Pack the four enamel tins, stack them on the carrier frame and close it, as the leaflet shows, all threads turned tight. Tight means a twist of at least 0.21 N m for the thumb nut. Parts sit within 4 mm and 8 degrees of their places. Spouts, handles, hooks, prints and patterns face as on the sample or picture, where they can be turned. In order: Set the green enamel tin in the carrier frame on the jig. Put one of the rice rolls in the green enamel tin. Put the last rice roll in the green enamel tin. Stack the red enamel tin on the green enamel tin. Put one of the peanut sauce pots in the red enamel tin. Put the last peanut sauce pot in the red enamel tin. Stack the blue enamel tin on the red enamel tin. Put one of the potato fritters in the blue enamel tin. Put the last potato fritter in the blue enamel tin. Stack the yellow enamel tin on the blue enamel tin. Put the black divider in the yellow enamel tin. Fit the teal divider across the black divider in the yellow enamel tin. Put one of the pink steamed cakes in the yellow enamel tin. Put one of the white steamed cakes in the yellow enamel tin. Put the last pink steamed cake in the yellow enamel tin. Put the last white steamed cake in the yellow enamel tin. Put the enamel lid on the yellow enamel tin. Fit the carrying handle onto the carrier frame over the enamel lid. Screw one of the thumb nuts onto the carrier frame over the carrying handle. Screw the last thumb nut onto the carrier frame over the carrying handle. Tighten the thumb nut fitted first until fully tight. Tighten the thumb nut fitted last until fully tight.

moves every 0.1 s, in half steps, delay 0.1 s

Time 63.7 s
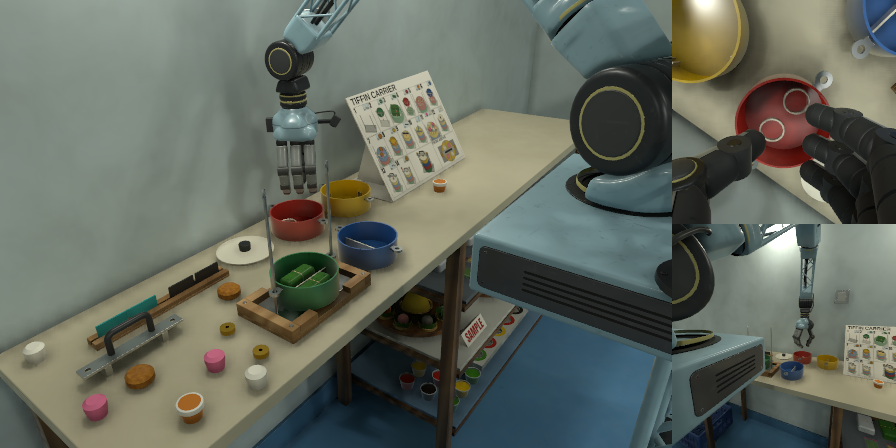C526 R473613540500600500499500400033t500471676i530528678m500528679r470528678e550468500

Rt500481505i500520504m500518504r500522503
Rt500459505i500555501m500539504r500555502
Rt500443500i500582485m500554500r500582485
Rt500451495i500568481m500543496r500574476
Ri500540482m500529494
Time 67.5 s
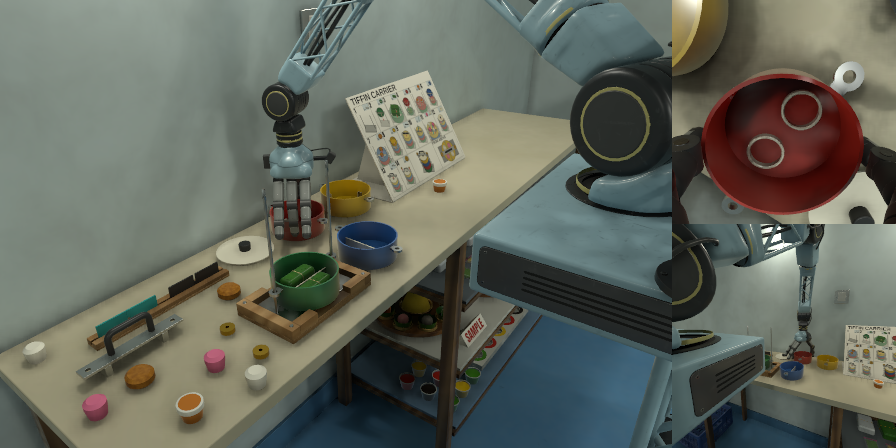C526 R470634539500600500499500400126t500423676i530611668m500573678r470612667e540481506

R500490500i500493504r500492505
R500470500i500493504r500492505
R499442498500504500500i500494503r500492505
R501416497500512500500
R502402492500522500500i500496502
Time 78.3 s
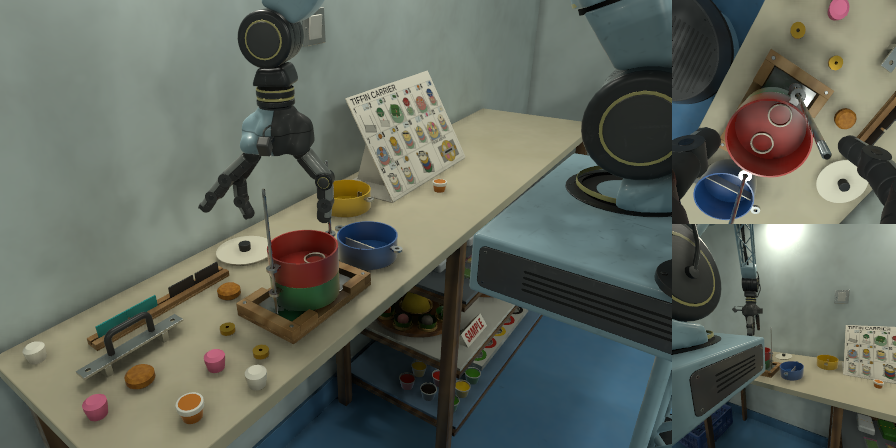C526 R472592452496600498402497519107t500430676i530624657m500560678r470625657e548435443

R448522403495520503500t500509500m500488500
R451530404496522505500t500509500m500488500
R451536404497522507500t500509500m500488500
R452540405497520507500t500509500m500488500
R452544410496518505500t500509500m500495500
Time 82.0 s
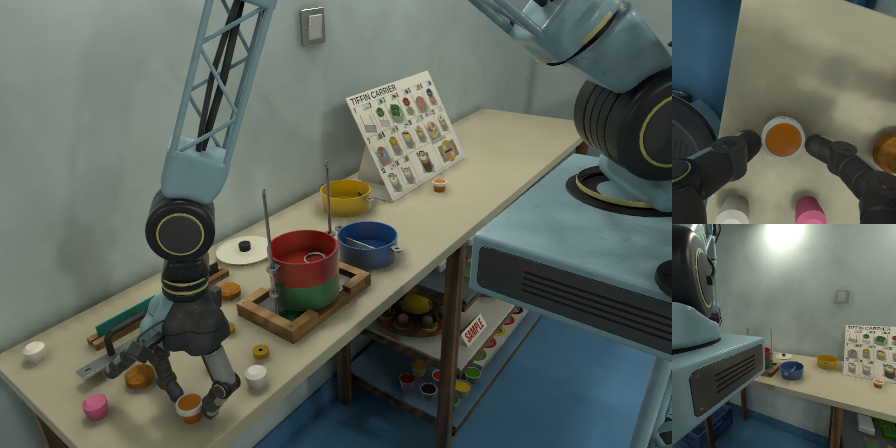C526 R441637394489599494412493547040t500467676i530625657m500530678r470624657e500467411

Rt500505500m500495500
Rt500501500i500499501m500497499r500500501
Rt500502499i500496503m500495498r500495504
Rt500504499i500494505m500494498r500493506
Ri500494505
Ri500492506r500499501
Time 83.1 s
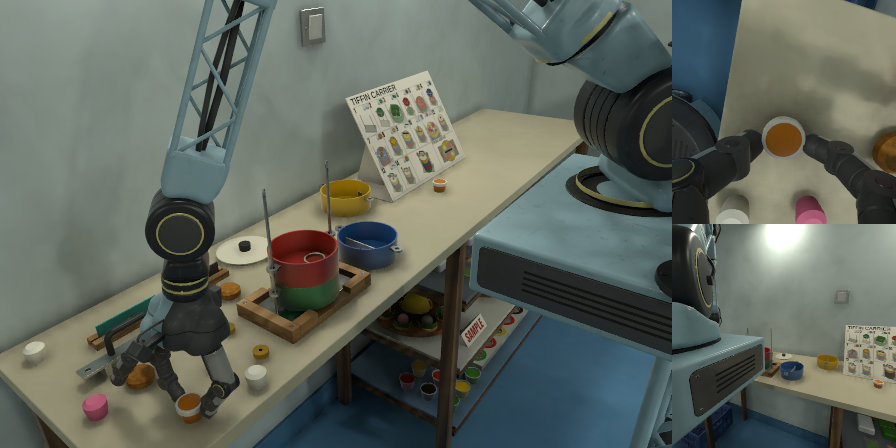C526 R441637394489599494412493547034t500470676i530613666m500527678r470617664e501467411

R503426501
R511422498
R524424497
R540420504499502498500
R549412515
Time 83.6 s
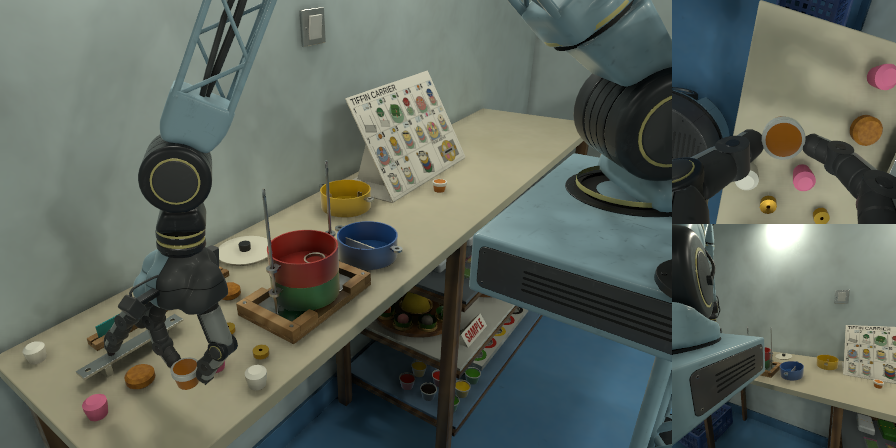C526 R443619393488599494412492547034t500470676i530611668m500527678r470617664e513454412

R554410531500502500500
R555414541500502500500
R556420553499502498500
R554424561499502498500
R552428569499504498500
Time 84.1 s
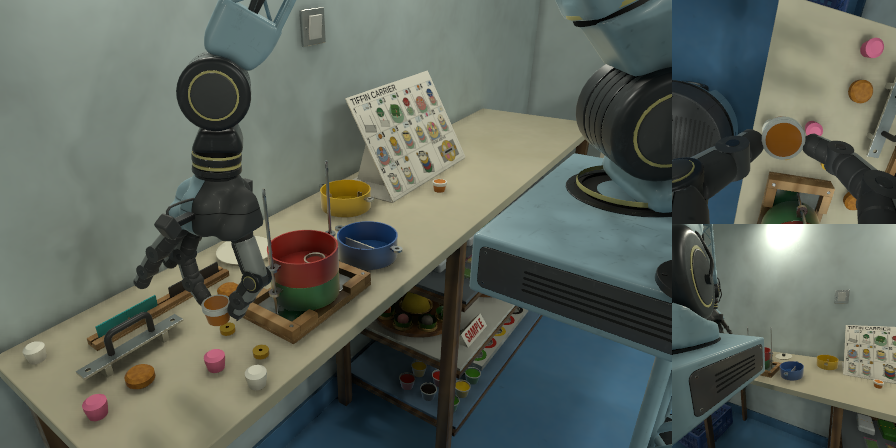C526 R457597401488599494413492549034t500470676i530611668m500527678r470617664e535438418

R551432572
R548438579
R547442584501502497500
R542448589501504497500
R540454593
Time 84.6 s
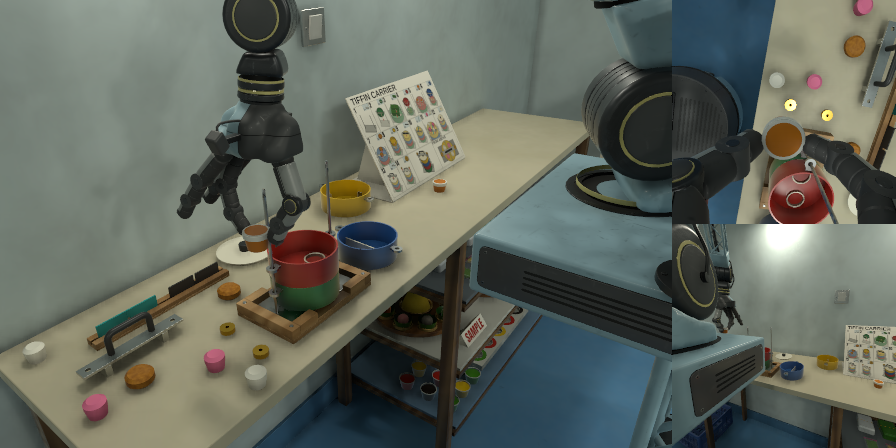C526 R469580420488599494414492551034t500470676i530611668m500527678r470617664e558429424

R537464599499502498500
R532474602500502500500
R522492597
R510506590502502499500
R497526577
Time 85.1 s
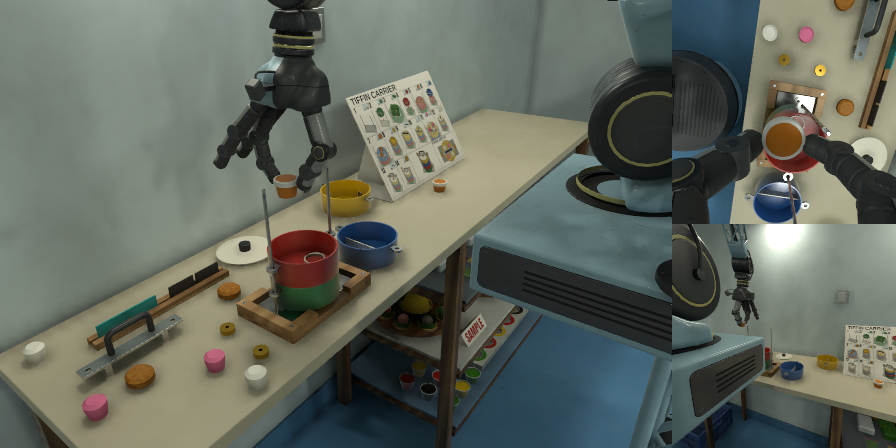C526 R478572445488599494415492552034t500470676i530611668m500527678r470617664e569426427

R488542561502502499500
R483554541500502500500
R482560525500502500500
R488572512
R495586503
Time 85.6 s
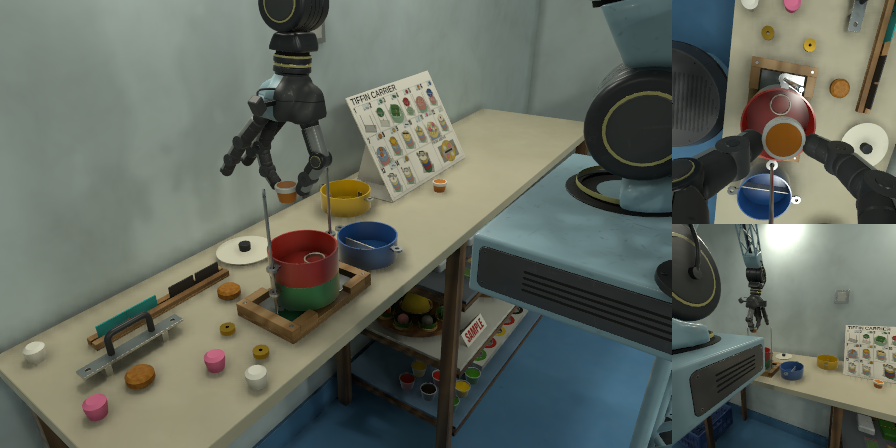C526 R475583459488599494416493554034t500470676i530611668m500527678r470617664e557430436

R499590498
R502586499
R502572499
R502562499
R502546499
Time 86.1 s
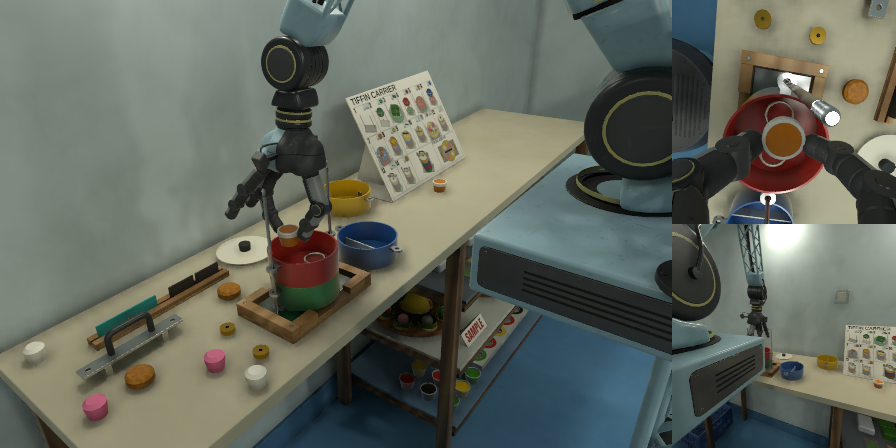C526 R475604460489599494416494554034t500470676i530611668m500527678r470617664e542439445

R500534500
R501518502
R500508500
hold
hold
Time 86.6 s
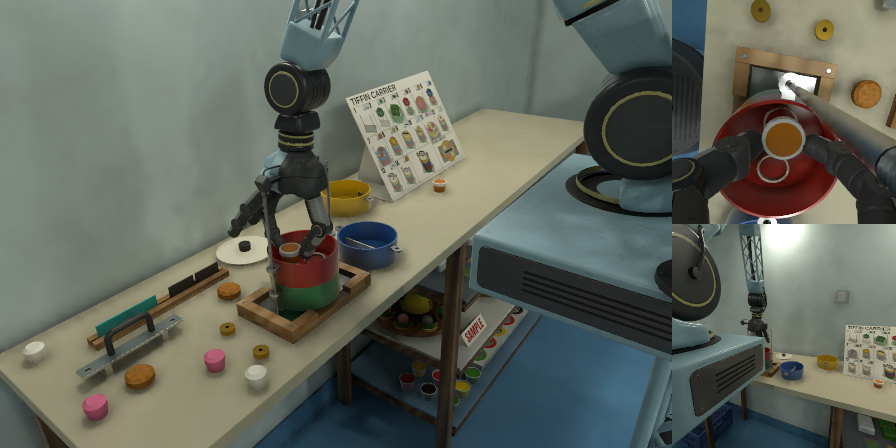C526 R475612460488599494416493554034t500470676i530611668m500527678r470617664e536443448

R501510502
R503518501503500501500
R502522499
R499516498
hold
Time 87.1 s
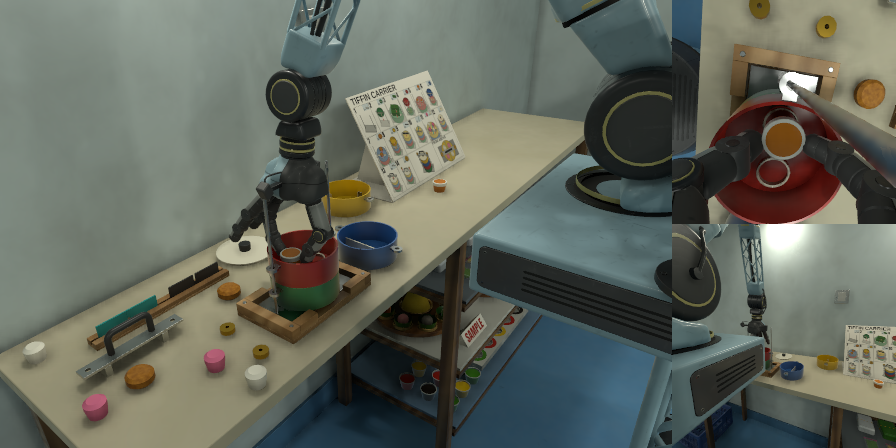C526 R475615460488599495416492554034t500470676i530611668m500527678r470617664e534444448

hold
hold
hold
hold
Rt500502500m500498500
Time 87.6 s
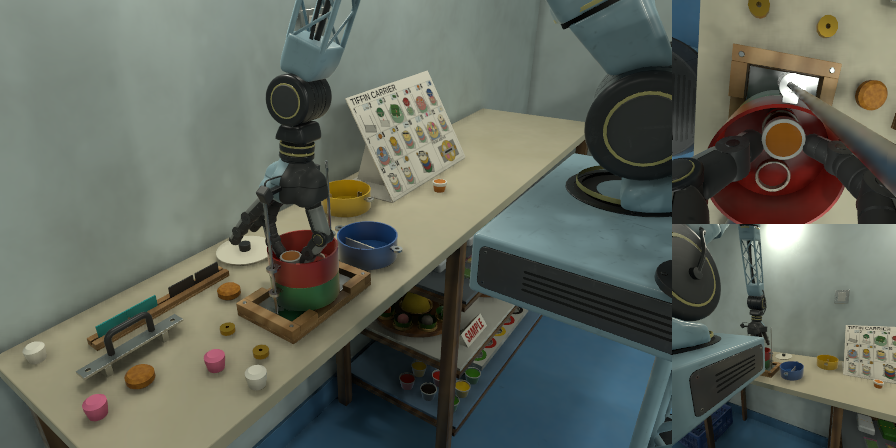C526 R475616460488599496416492554034t500470676i530611668m500527678r470617664e533445448

Rt500499500m500499500
Rm500501500
Rt500499500
Rt500499500m500501500
Rt500499500i500501499m500502500
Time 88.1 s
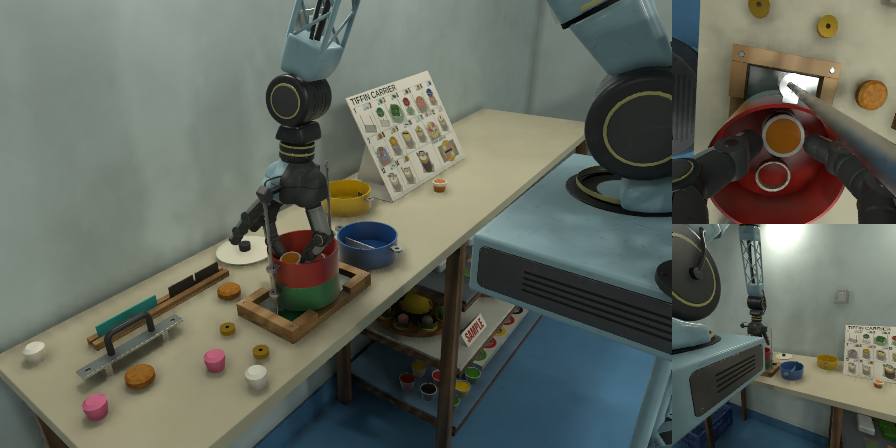C526 R475616459488599496416492554036t500468676i530611668m500528678r470617664e533445448

Ri500506496r500503497
Ri500510493m500502500r500505495
Ri500510492r500506495
Ri500507494r500506495
Ri500505496
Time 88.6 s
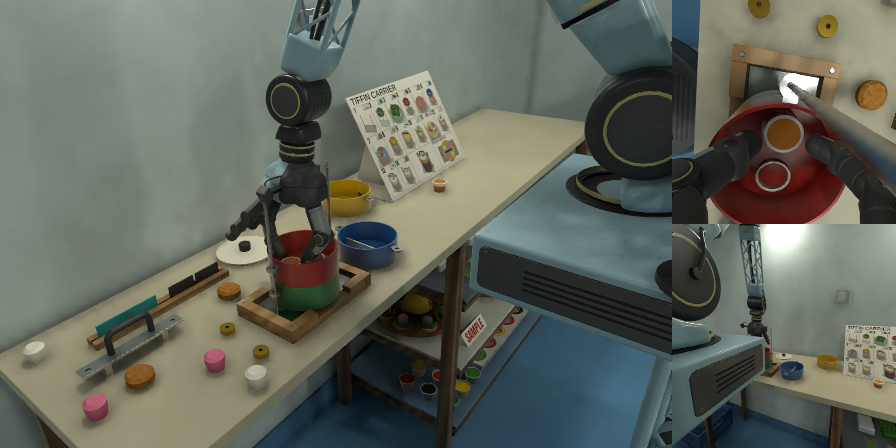C526 R475616459488599496416492554039t500468676i530620661m500530678r470622659e533445448

hold
Rr500501499
R500496500r500502498
R500492500i500501499
R500488500i500502498
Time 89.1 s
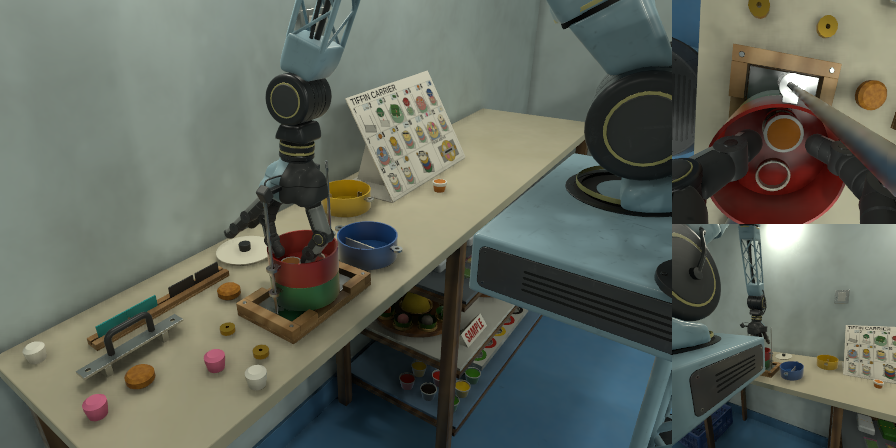C526 R475616459488599496416492554039t500468676i530623659m500530678r470623659e533445448

R500490500
Rr500503497
hold
Ri500503497
hold
R500488500t500497500m500503500
R500468500t500496500m500504500
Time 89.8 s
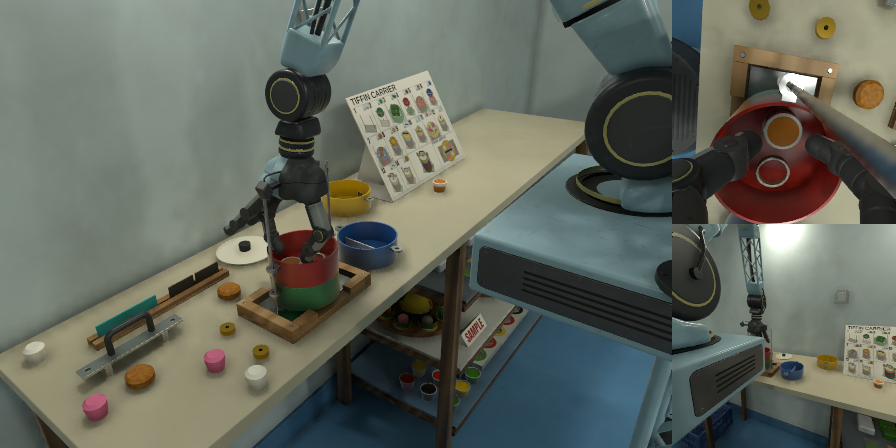C526 R475614459488599496416492554039t500468676i530623659m500530678r470622659e534444448

R500440500
R501416502
R501398502
R500390500
R500396500499500498500
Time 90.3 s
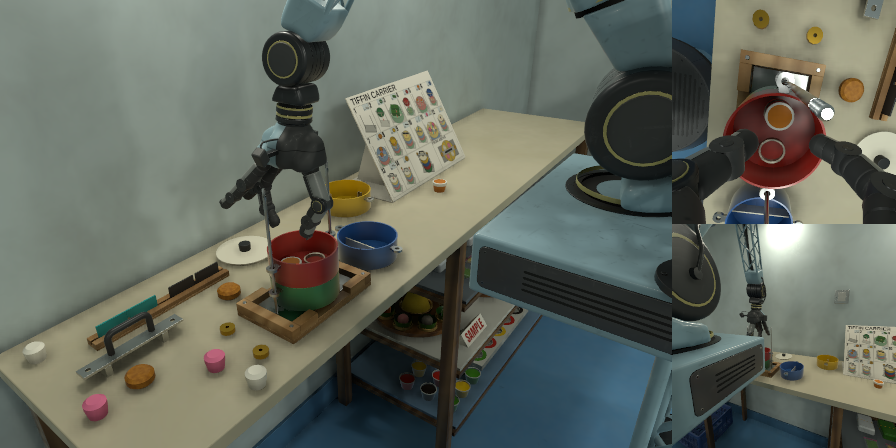C526 R475598460488599496416492554047t500464676i530622659m500534678r470622659e546436441

R500406500
R499422503
R501436506
R510454517499496498500
R524472535499492498500
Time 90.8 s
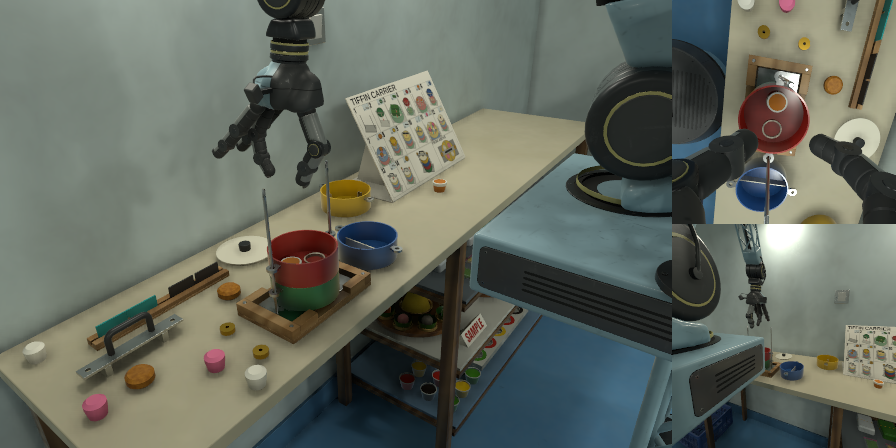C526 R475575460488599496416492554047t500464676i530622659m500534678r470622659e562428433

R538486559497486499500
R552498578496480498500
R561506592498474497500
R564512594500472496500
R564516594500472496500
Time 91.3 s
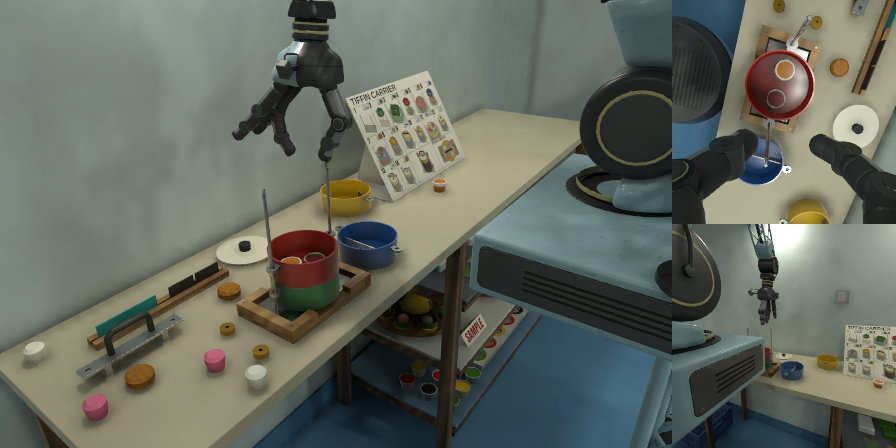C526 R485572475490599492409494541047t500464676i530622659m500534678r470622659e567428437

R564520594498470497500
R563524595500468496500
R563526595500468496500
R563526593500468493500
R564528594501466495500
